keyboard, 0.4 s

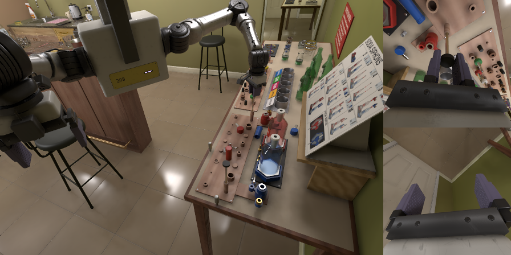R -301 266 287, 0 100 0, 90 0 44, 94. L 259 567 905, 0 100 0, -36 0 93, 25. Base. Camera 751, -7 65 76, 99 10 0

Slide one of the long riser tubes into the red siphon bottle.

L> r11 x2
